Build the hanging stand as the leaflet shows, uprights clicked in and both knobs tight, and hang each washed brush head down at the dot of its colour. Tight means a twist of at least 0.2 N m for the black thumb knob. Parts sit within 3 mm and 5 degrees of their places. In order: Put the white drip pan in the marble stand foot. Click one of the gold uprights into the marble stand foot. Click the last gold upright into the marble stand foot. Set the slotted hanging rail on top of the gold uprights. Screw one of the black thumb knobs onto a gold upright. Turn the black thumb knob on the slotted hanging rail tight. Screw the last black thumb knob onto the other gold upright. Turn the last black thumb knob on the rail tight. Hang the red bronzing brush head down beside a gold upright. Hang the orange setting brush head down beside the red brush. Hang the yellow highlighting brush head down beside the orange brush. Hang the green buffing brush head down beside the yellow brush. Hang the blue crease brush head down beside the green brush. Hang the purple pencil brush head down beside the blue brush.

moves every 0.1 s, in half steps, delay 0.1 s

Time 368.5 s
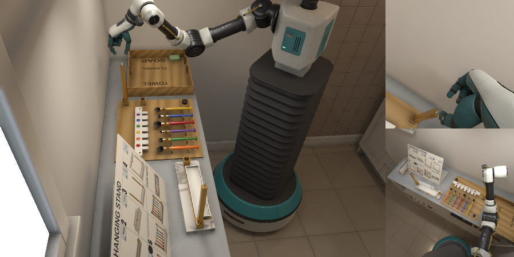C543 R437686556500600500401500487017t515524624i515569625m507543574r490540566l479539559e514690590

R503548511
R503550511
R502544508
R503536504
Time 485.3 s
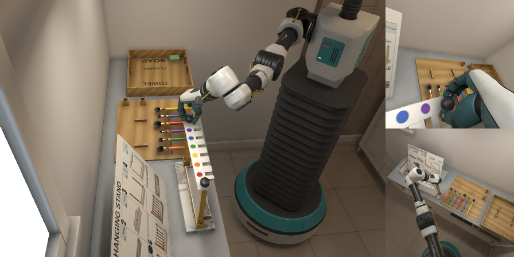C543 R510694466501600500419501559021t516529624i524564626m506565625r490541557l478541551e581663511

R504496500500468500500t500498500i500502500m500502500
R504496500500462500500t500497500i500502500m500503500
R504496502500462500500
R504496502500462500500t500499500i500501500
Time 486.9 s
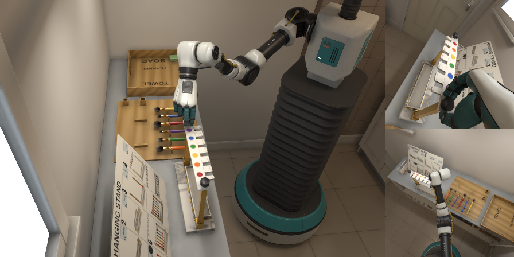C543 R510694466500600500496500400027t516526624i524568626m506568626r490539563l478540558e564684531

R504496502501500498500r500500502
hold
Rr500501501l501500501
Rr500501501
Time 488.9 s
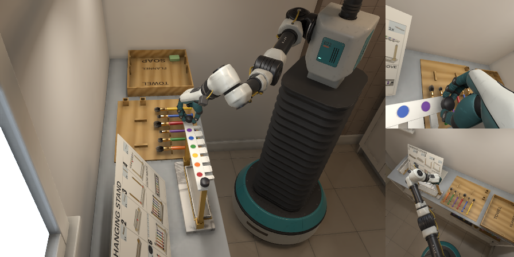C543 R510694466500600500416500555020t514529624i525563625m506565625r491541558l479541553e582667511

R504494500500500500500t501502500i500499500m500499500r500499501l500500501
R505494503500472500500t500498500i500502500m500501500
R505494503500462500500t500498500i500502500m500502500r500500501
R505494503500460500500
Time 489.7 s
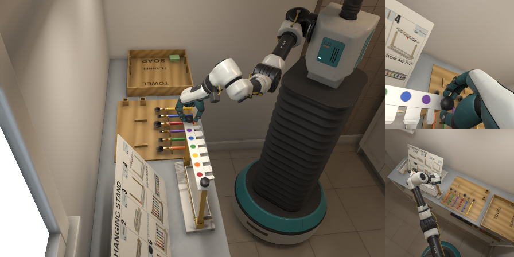C543 R511693466501600500400501507025t514527624i525566626m506568626r491540559l479541554e583684516

R502498501500394500500
R504496502500388500500
R503496504500384500500i500502500r500500502l500500502
R502496501498382499500l501499503
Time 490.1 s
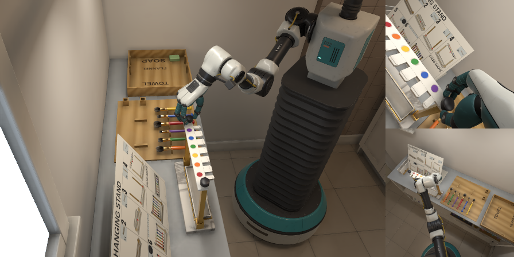C543 R510694466500600501427501431025t514527624i525566626m506568626r491540559l479541554e576691524

R502496501498382499500
R502496501498392499500t501504501i499494500m500494500r499500506l500499504
R504496502498472499500t501500500
R504496500498562499500i499493500m500494500
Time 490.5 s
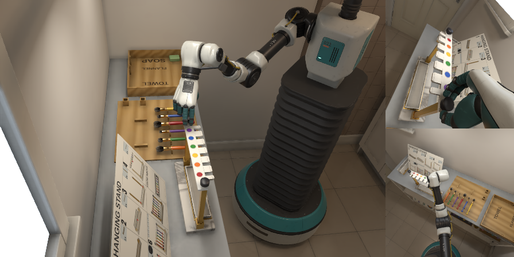C543 R510694466500600500480500402022t515527625i525564626m506564626r490540565l479539559e567687530

R507498499500608500500t500504499i499497499m500498499
R506496501500618500500t501512498i499497499m500497498r500501499l501500499
R504498502500618500500t502517496i499495498m499493497r500500497l501500497
R501498503503618499500t502516496i499493498m499490496
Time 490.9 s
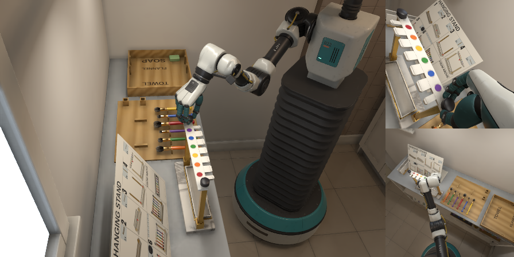C543 R511694466501600499414500448020t514529624i524563626m506566626r490540565l479539558e579692522

R501496503503612499500r500500497l501500497
R502496501504606502500r500500497l501500498
R504496502504588502500r500500497l500500498
R505496503502560501500r500500497l500500498
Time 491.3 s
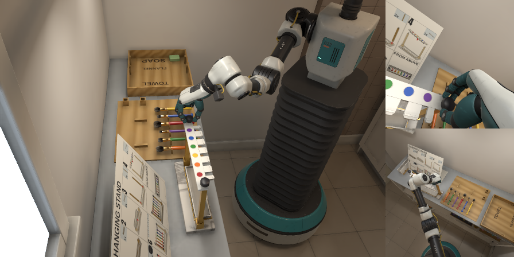C543 R510694466500600500403500522020t515529624i525562626m506565626r490540561l479539555e583680514

R505496503500544500500
R505496503500540500500r500501497l500501498
R504496502500538500500
R504496500500538500500t500514496
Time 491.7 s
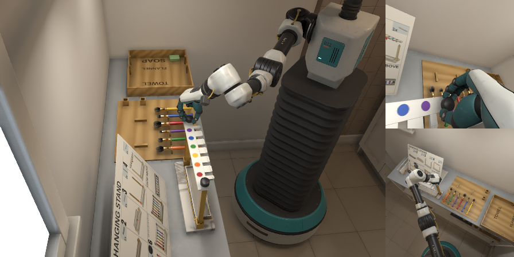C543 R510694466500600500414500552019t516529624i525562626m506565626r490540558l479540553e582669512

R506496501500518500500t500507498i499497499m500495498
R505496503500486500500t501500500i500501500m500501500r500499501l500499501
R505496503500466500500t500498500i500503500m500502500
R505496503500460500500t500496500i500503500m500504500
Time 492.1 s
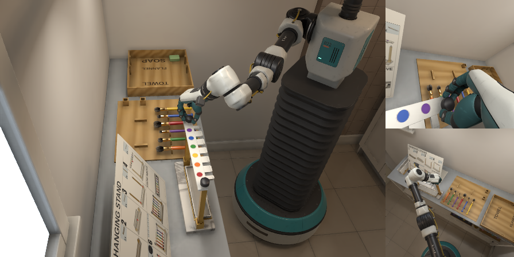C543 R510694466500600500413500549023t517528625i525564626m506566626r490540559l478540553e582671512

R505496503500460500500t499497500i500502500m500503500
R504496502500462500500t500499500
R503498499500446500500
R503498499500420500500
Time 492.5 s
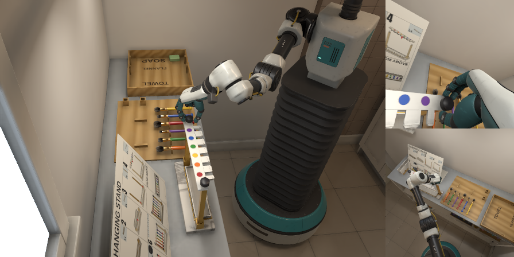C543 R510694466500600500401500517028t516525624i525567626m506569626r490540559l478539553e583681515

R504498502500402500500
R503496504500390500500i500502500m500499500r500500503l501500502
R501496503498384499500t499500500i499501499m500499499l500500503
R502494501498382499500r500500503l500500503
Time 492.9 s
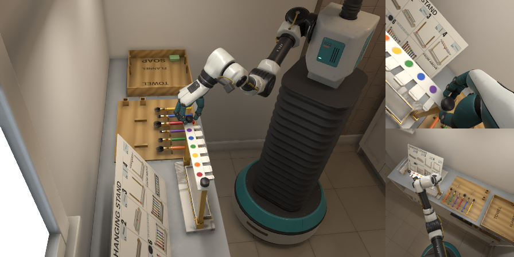C543 R510694466500600500419501441028t516525624i524568626m506569626r490539561l479539555e578691523

R502496501500384500500r500500502l500500503
R502494501498384499500t500501500m500499500r500500502
R504494502498420499500t500505500i500496500m500495500r500501504l501500503
R504494500498510499500
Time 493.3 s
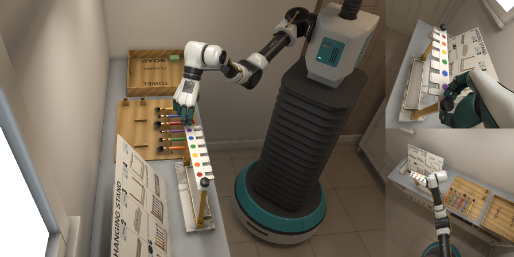C543 R510694466499600501484500401025t515526625i524567625m506567625r490540564l479539558e566686530

R505498498499584497500t500502500m500495500
R507498499500614500500t500500499i500501500m500495500
R504496500500620500500t502506499i499499500m500498499r500500499l500500499
R504498500500620500500t502512497i499496499m500496497r500500497l500500498
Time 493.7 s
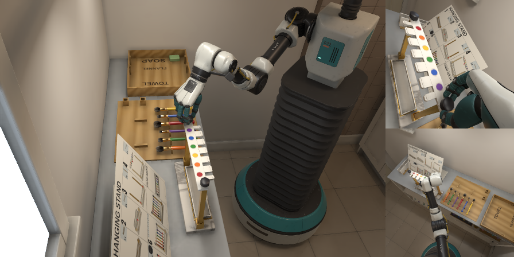C543 R510694466501600500422500437023t514527624i524565625m506565626r490540566l479539560e577692524

R504498500502616501500t503517496i499493498m500493496l500500497
R503496499502610501500t502515496m500492497r500500497
R503496499502602501500r500500497l501500497
R504496500502580501500
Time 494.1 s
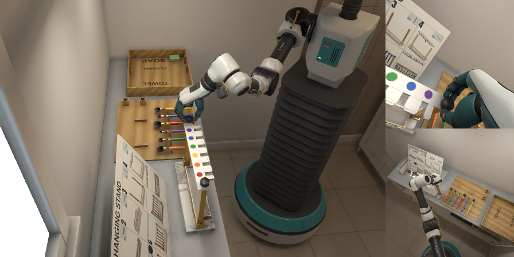C543 R510694466501600499401501513020t515529624i524564625m506565625r490540562l479539556e583682515

R504496502502554501500r500500497l501501498
R504496502502542501500r500500497l500500498
R504496500502540501500
R503496499500540500500r499501497l500500498
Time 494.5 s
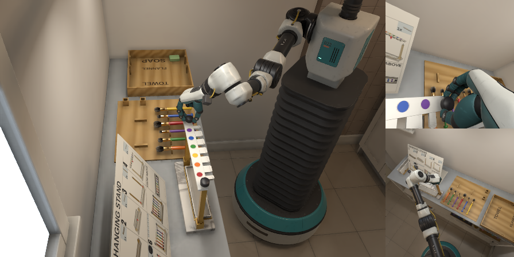C543 R510694466500600500412500548020t515529624i524564625m506565625r491540559l479540554e582671512

R504496500500534500500t502510498i499495499m500494498r500501499
R504496500500506500500t501503499i500498499m500498499r500500501l500501500
R504496500500476500500t500499500i500501500m500501500l500500501
R504496502500462500500t500497500i500502500m500502500
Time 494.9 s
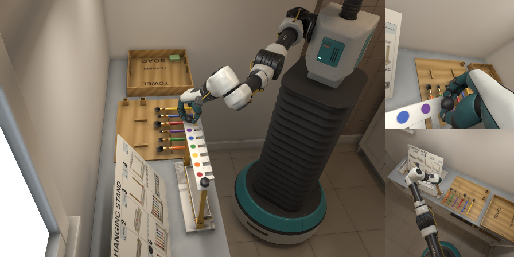C543 R510694466501600500415501553022t515528624i524565625m506566626r491540559l479540553e582668512

R504496502499460502500i500502500
R504496502499462502500
R504496502500458500500i500499500
R504496502500436500500i500499500
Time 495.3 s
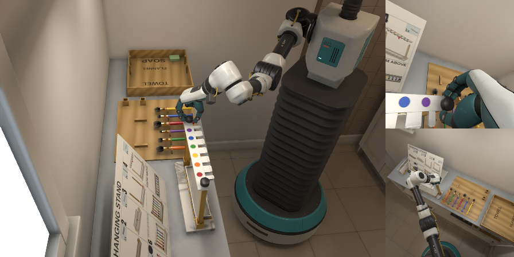C543 R510694466500600500403500524026t515526624i524567625m506568626r491540559l479540554e583680514

R504498502500412500500
R503498504500398500500
R501496503500388500500
R502496501500384500500
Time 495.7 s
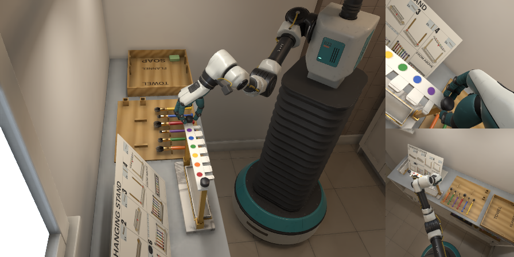C543 R510694466501600500412501453026t515526624i524566625m506568626r491540559l479540554e579691521

R504496502500382500500l501500501
R504496502498382499500i500501500r500500502l500500502
R502494501498384499500
R502494501498418499500r500500502l500500502
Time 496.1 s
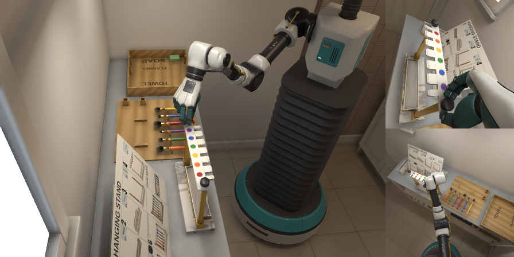C543 R510694466500600501470501405026t515526624i524567625m506568626r491540560l479540555e570690529

R504494502498466499500r500500502
Rl500500502
Rr500500502
Rt500503500i500499500m500497499r499500504l500499503
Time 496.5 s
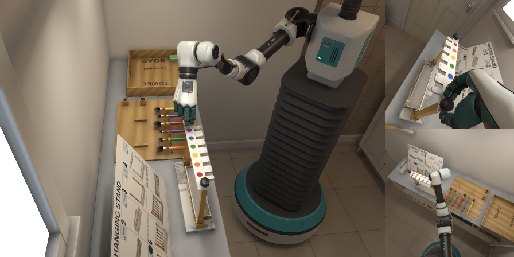C543 R510694466500600500496500400026t515526624i524567625m506568626r491540563l478540557e565684531

R502498501500534500500t500505500i500496500m500494499
R503498499500582500500t500505500m500495500
R504498500500610500500t500502500i499500500m500499500
R506498501501618498500t502508498i499499500m500498499r500500499l501500499
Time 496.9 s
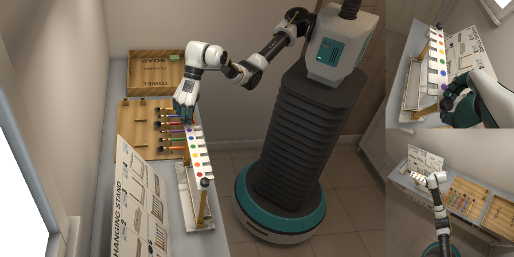C543 R510694466500600500448500415023t514527625i524565625m506565626r490540566l478539560e572691528

R504498500503618499500t503513496i499496498m500495497r500500497l501500497
R504498497502618501500t503515496i499494498m500493497
R504496497502612501500r500500497l501500497
R505496498504608502500t503515496i499494499m499492497r500500497l501501497
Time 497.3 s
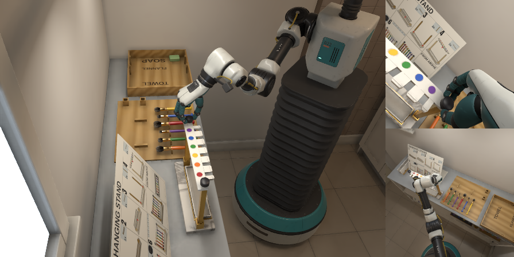C543 R510694466502600499401501485021t514529624i523565625m507565625r490540563l479539557e582688518

R503496499504592502500
R504496500502566501500r500500497l500500498
R504496502502546501500r500501497l500500498
R504496502502540501500
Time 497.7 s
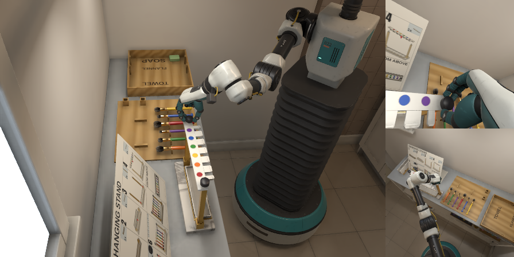C543 R510694466501600500407501537021t514529624i523565625m506565625r490540559l479539554e583676513

R503496499500540500500
R503496499500538500500i499493498r500501498l500501498
R504496500500524500500t502508498i500496499m500496499r500500499l500501499
R504496500500494500500t500501500i500499500m500499500r500500501l500500501
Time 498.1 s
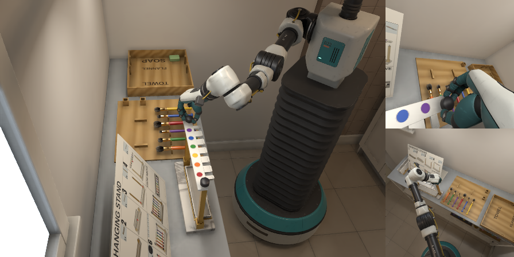C543 R510694466501600500419501558021t514529624i524565625m506565625r490541558l478540552e582665511

R504496502500470500500t500498500i500502500m500502500l500499501
R504496502500460500500t500498500i500502500r500500501
R504496502500460500500i500502500
R504496502499462502500
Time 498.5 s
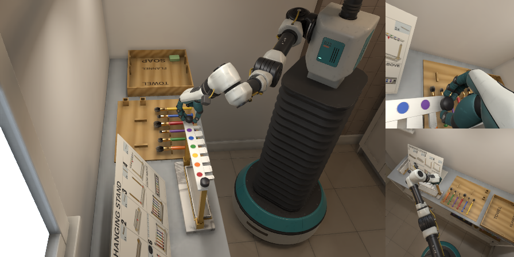C543 R510694466501600500407501536025t514527624i524567625m506567625r490541559l478540553e583676513

R504496502499450502500t500499500i499500500r500500502l501500502
R504498502500424500500t501499500i500499500r500499503l501499502
R504496502500404500500l501499502
R502496501500394500500r500500502l500500502
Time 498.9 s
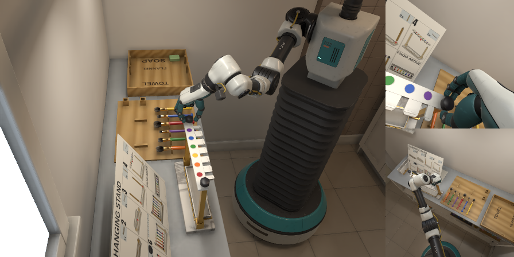C543 R510694466501600500401501484026t514526624i524567625m506567625r490540561l479539555e582688518

R502496501500386500500r500500502
R504496502500384500500
R504496502498382499500i500501500r500500502l500500502
R502496501498382499500r500500502
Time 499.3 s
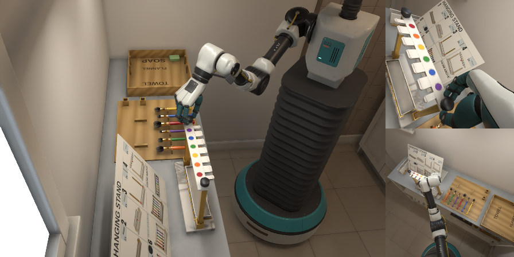C543 R510694466500600501448501415026t515526624i524567625m506567625r490540563l478539557e572691527

R502496501498404499500t500505500i500495500m501495500r500500503l500500503
R504496502498492499500
R504496500499574497500t500502500i500495500m500495500
R507496499501612498500t501504499i499498499m500499499
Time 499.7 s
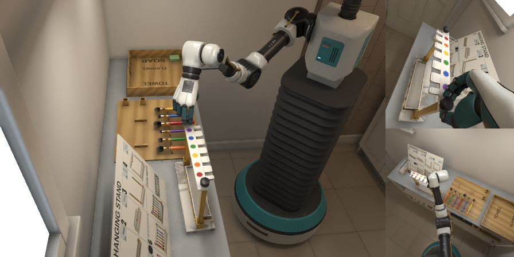C543 R510694466501600500460500408022t514527625i524564626m507564626r490540566l478539559e570689529

R504498500500618500500t502510497i499497498m500497498r500501498l501500498
R504498502502618501500t503515496i499495498m500494497r500500497
R504496502502618501500i499494498m499492497l501501497
R503496499504612502500r500500497
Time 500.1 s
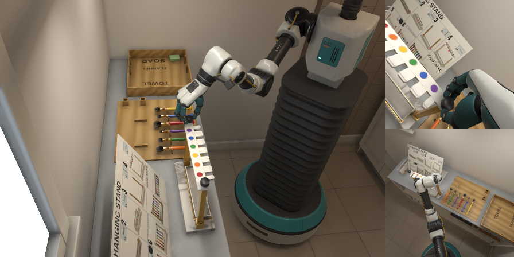C543 R510694466501600499404501472020t515530624i524564625m506565625r490540564l479539557e581689519

R503496499504604502500i499493498r500500497l501500498
R504494502502582501500r500500497l500500498
R504494502502558501500r500500497l500500498
R504494502502544501500t502511497i499494499m500494498r500500497l500500498
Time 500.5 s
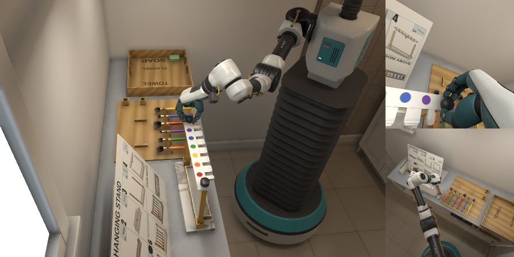C543 R510694466501600500406501533020t515529624i524564625m506565625r491540560l479540555e583677513

R504494502502540501500t501509498i499496499m500495498l500501498
R504496500500538500500r500501498l500501498
R504496500500536500500t501508498m500496498
R504494500500512500500t501503499i500498499m500498499r499500500l500499500
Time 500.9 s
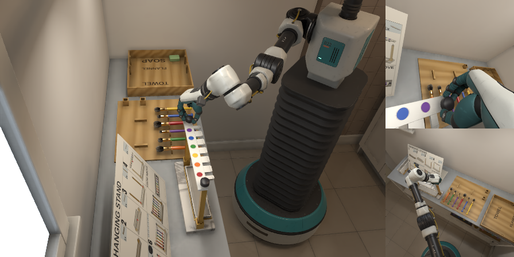C543 R510694466501600500419501558021t515529624i524564625m506565625r491541558l479541552e582664511

R504494502500482500500t500499500i500501500m500501500r500499501l500499501
R504496502499464502500t500497500i500502500m500502500
R505496503499460502500t500498500i500502500
R505496503500460500500
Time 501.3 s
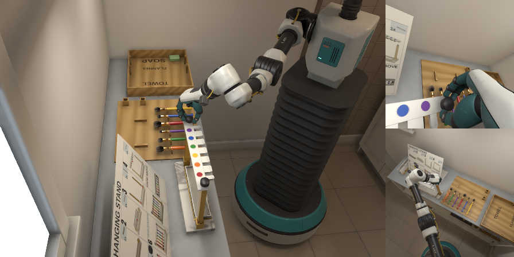C543 R510694466500600500409500541025t515527624i524567625m506567625r491540559l478540553e583675513

R504496502500460500500
R502498501500440500500
R502498501500416500500
R504498502500400500500r500500502l500500502
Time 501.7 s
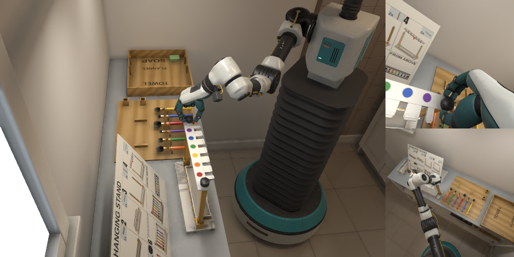C543 R510694466501600500400501495026t515526624i524567625m506568625r491540559l478540553e583686517

R503496504500390500500
R501496503498386499500l500500503
R502496501498384499500r500500502l500500503
R504496500498384499500
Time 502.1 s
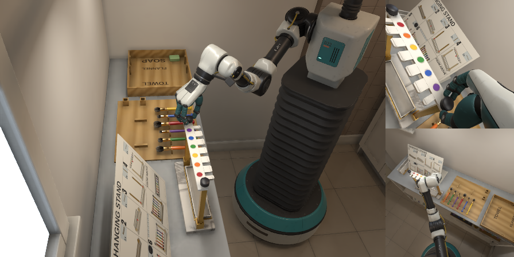C543 R510694466501600501437501422026t515526624i524567625m506567625r491540561l478540556e574691526

R504494502498384499500r500500502
R504494502498436499500t500504500i499496500m501495500r499501504l501499503
R502496501498528499500
R505498498500594500500t500504500i500501500m500495500
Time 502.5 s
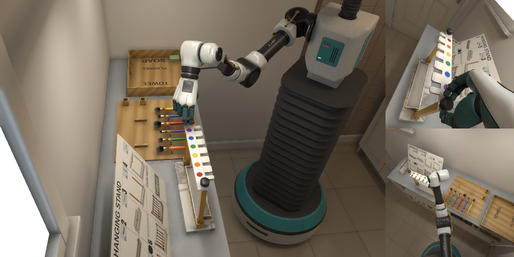C543 R510694466500600500471500404023t515527624i524566625m507565626r490540565l479539560e568688530

R507498499500616500500i500499499m500499499
R504498500500618500500t502509498i499496499m500497498r500500498l500501498
R504498500503618499500t503514496i499493499m500494497r500500497l501500497
R503498499503616499500t503514496m499493497l501500497
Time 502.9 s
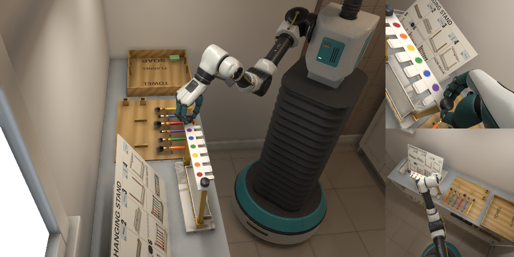C543 R510694466501600500408501460021t514529624i524565625m507565625r490540564l479539558e580690521

R504498497502608501500t503514496i499492498m499492497r500500497l501500497
R504496500504598502500r500500497
R504496500504574502500l500500498
R504496500502552501500t503514496r500501497l500500498
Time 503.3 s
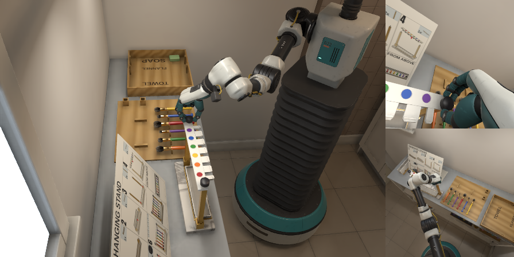C543 R510694466501600500404501528020t514529624i524565625m506565625r490540561l479539555e583679514

R504496502500540500500
R503496499500538500500r500501497l500501498
R503496499502538501500
R504496500502530501500t502509498i499495499m500495499
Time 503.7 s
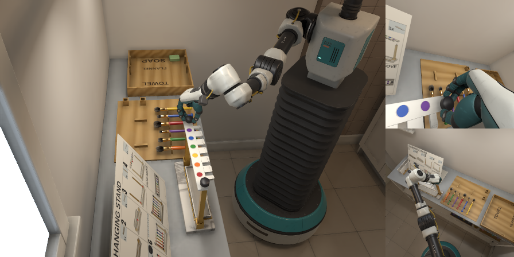C543 R510694466501600500416500555020t514529624i524565625m506564625r490541558l478540553e582666511

R504496500500500500500t501502500i500499500m500499500r500500501l500499501
R504496500498474499500t500498500i500502500m500501500
R504496502500462500500t500498500i500502500m500502499
R504496502500460500500
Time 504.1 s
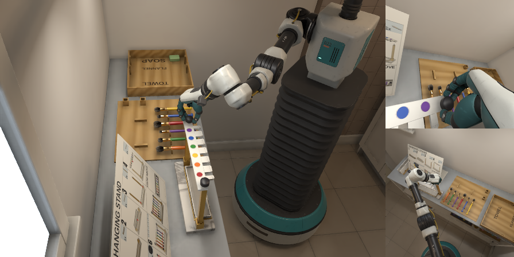C543 R510694466501600500411501545024t515527624i524567626m506566625r490541559l478539554e582672512

R504496502499460502500
R504498502499454502500
R504498502500430500500
R502496501500408500500
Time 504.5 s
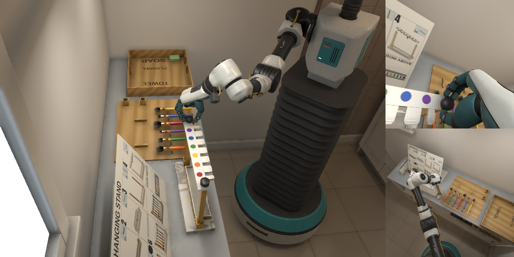C543 R511694466501600500400501507025t515527624i524567626m506567625r490541559l478539554e583684516

R503496504500394500500
R503496504500388500500m500499500
R502496501498384499500
R502496501498382499500t500499500r500500502l501500502
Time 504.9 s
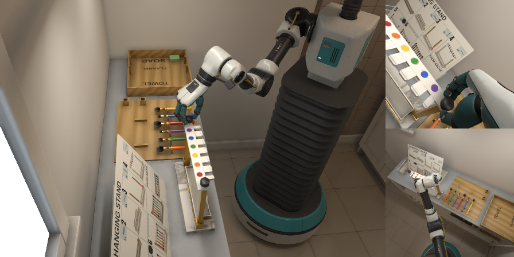C543 R510694466501600501428501431025t515527624i524567626m506567625r490541559l478539554e576692525

R504496502498382499500
R502496501498388499500
R502494501498428499500m500501501r500500502l500500502
R504494502498472499500
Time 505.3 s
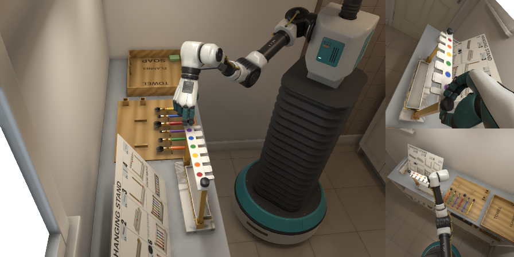C543 R510694466500600500494500400026t515526624i524567626m506567625r490541561l479539556e565684531

Rr500500502
Rr500500502l500500502
R504496502500506500500t500505500i500494500m501495500r500499504l500500502
R502498501501544498500m501494500
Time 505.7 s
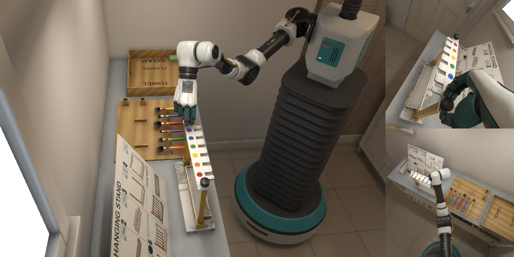C543 R510694466500600500494500400025t515527624i524566626m506567626r490541564l478539559e565684531

R504498500501590498500t500505500i500494500m500494500
R504498500502612501500t501505499i499498499m500498499
R504498500502616501500t502511497i499496498m499496497r500500498l501500498
R504498500502618501500t503516495i498493497m500493496r500500497
